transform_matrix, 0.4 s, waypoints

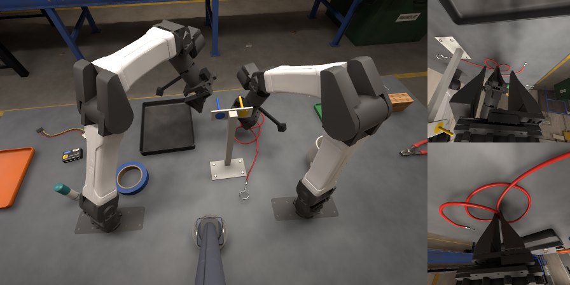R 366 -163 26, 15 27 -95, -89 45 -1, 6. L 402 10 123, -16 -50 -85, 97 -25 -4, 50. Camera -90 -4 632, 55 -3 -84, -6 -100 0
right matrix: -0.427 -0.891 0.152 0.366 -0.849 0.453 0.272 -0.163 -0.312 -0.012 -0.950 0.026; gripper: 0.006
left matrix: 0.198 0.967 -0.163 0.402 0.830 -0.253 -0.497 0.010 -0.522 -0.037 -0.852 0.123; gripper: 0.050

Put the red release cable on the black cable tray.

right matrix: -0.372 -0.919 0.133 0.381 -0.876 0.395 0.278 -0.155 -0.307 -0.013 -0.952 0.018; gripper: 0.036
